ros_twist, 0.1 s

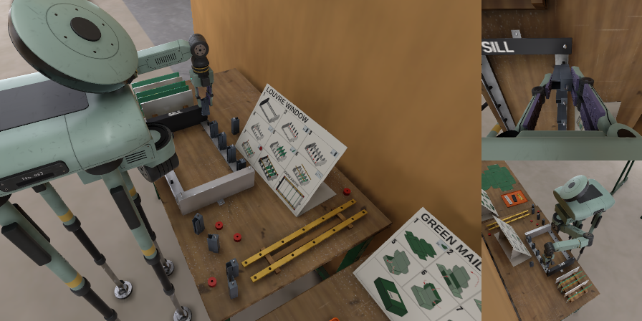R 512 295 142, 1 1 -100, 100 -1 1, 31. Base. Camera 167 -706 871, 32 61 -72, 89 -46 0

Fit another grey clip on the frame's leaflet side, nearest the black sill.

twist: {linear: {x: 0.002, y: -0.007, z: -0.098}, angular: {x: -0.03, y: -0.02, z: 0.05}}
gripper: {position: 0.000}
cmd_vel: {linear: {x: 0.000, y: 0.000}, angular: {z: 0.00}}
